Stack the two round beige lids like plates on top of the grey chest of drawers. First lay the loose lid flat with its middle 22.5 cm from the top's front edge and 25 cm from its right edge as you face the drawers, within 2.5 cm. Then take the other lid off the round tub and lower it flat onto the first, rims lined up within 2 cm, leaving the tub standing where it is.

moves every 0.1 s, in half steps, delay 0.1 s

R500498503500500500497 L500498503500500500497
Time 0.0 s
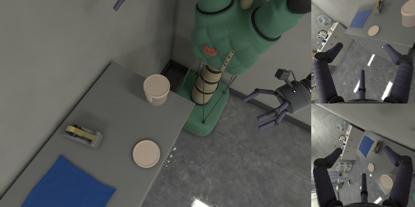C566 R460596372444545430445543572102e545551483 L574641301417544466469514594102e655548369

R502508489499496504500 L490504499499504499500
R503524467498492511492 L471514496497510494492
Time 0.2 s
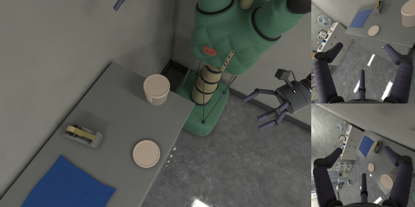C566 R460596372444545430445543572102e545551483 L574641301417544466469514594102e655548369

R506544440498486517500 L451528488494518489500
R507560420497478521484 L436536485494524486486
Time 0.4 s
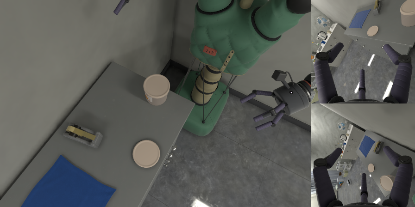C566 R460599369444543429441541570101e545552481 L571643301416545469473516595096e654548367

R513570409497472524500 L425542481492526485500
R516576402497466524490 L423542481491528483489
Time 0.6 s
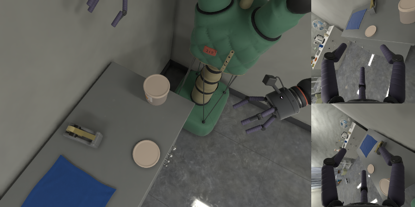C566 R460604361447539425434537566086e543557477 L565647299416548474481518596086e651550362

R522580401498462520500 L423542481491530483500
R525582401501460517489 L424540480491530483489
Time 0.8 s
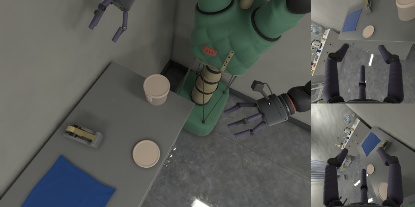C566 R462611352452535419426533558077e540562471 L558651297417552480490522597077e647553357

R526584402502458513500 L425540478491528483500
R529586405505456510491 L425542478491528483491
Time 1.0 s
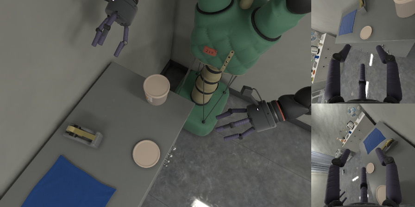C566 R464619343461533414418529549068e535564464 L552654295418555486501524597069e642556351

R531588409507454507500 L430540479491528483500
R533588413512454505496 L431540481492526485495
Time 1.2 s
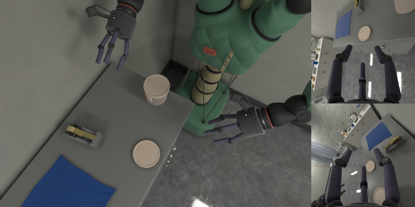C566 R466626335471534410411526538061e528565457 L545658293420559492510527596061e636560346

R533590419514456502500 L434538481491526486500
R533590425517458502500 L437538480491524486500
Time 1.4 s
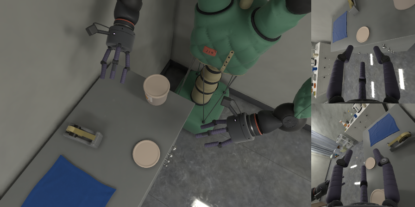C566 R469634327483537409407523527058e521565449 L539662291422563497519528594057e631563342

R533590430520458499500 L440538480491524486500
R532590435523460499500 L441538482494524486500
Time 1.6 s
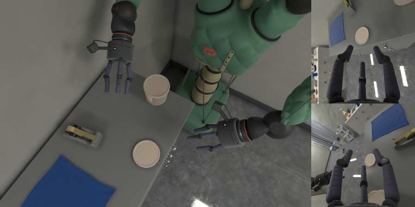C566 R471642321494542409404522516058e514567441 L533666289425566501527530591057e625567339

R531592439527462497500 L443540483494524486500
R530592443528464496500 L445540483492522488500
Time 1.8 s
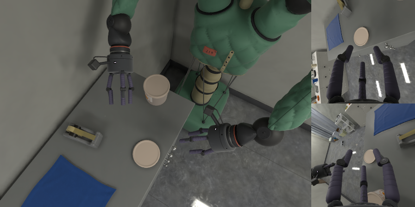C566 R474650315505548413403522506058e507569433 L528669287428569505535530589057e620571336

R529590448530464497500 L447542484492522488500
R526590453531466499500 L450542484492522488500
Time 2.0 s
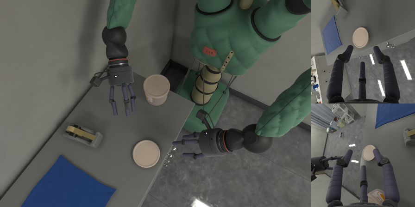C566 R476658310515555418403523497058e502572425 L523673285431572508543530585057e615576333

R525590458534468498500 L448544486492522488500
R525592461535472500500 L451544485492522488500
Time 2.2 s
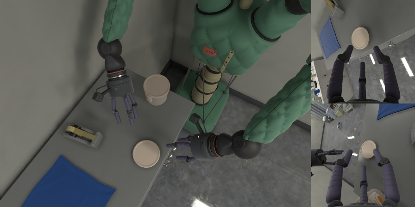C566 R478666305524563426404524489058e498576417 L518677284435575512550530581057e609581331

R521588465537474501500 L454544488494520489500
R518584471536478503500 L458542489494518489500
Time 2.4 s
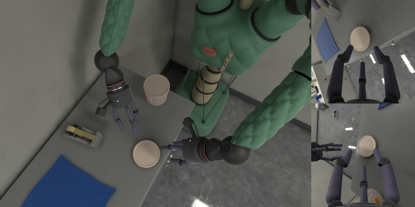C566 R480675302530570435405526483058e495581409 L514681282439578514556530577057e604587330

R513570477530482503500 L464536492494514492500
R513558482526486502500 L470530494495512493500
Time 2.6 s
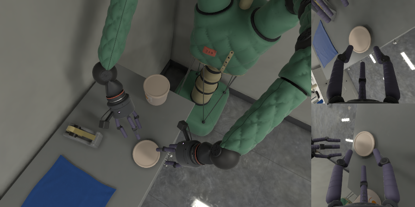C566 R482682299534576445406528480058e495588401 L510685281442580517561529574057e599593329

R508538488519490503500 L480518498496510496500
L490510499
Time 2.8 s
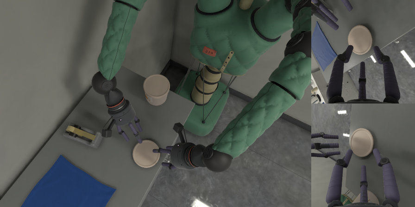C566 R482687297536580453407529478058e495593396 L507688280445581517564529571057e595598329

R504504498 L500500500499502499500
hold
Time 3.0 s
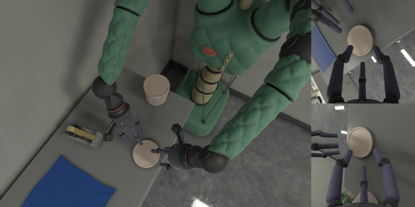C566 R483689297536582456407529477058e496596394 L506689280445582518566529570057e593601329

L503496503
hold
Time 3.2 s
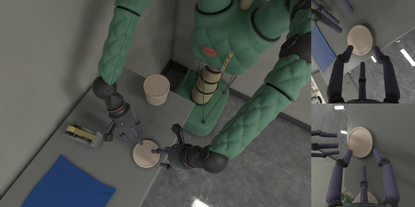C566 R483689297536582456407528477058e496596393 L507689280446582518566528570057e593601329

hold
hold
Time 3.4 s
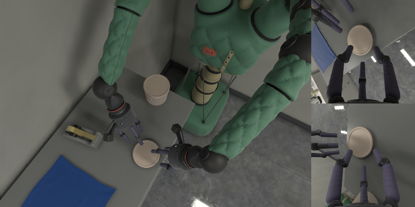C566 R483689297536582456407528477058e496596393 L506689280446582518566528570057e593601329

R503494503 L504496504
R504492504 L504494504
hold
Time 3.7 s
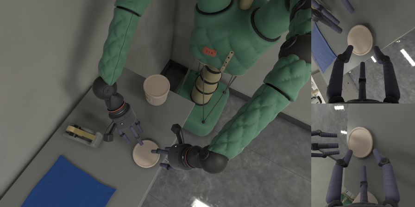C566 R483689297536582455407528477058e496596393 L506689280446582518566528570057e593601329

hold
hold
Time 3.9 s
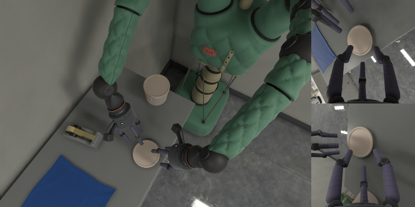C566 R483689297536582455407528477058e496596394 L507689280446582518566528570057e593601329

R503514497 L499514501
R504532493500500497500 L496530502499500501500
